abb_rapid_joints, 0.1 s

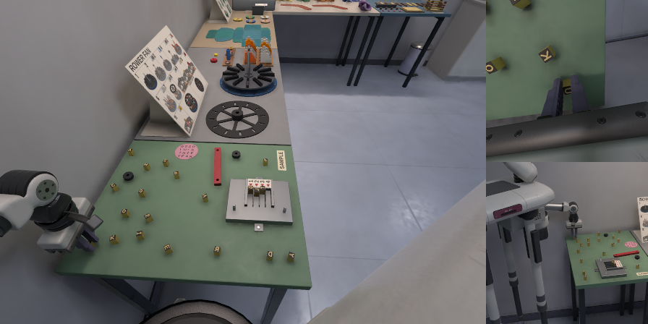R joints -80 96 95 117 86 83 84, 644 164 27, -1 0 -100, -87 50 1, 13. Torso joints 580. Base. Camera 239 -41 573, 60 -35 -72, -51 -86 0
MoveAbsJ [-80.0,96.1,95.3,116.6,86.4,82.8,84.1], vmax, fine, tool0;
g_MoveTo 13.5;
Set_torso [580.2];
Set_base [0.0,0.0,0.0];

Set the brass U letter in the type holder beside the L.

MoveAbsJ [-80.2,97.4,93.3,116.8,84.3,84.0,84.1], vmax, fine, tool0;
g_MoveTo 9.8;
Set_base [-0.1,-0.1,0.0];
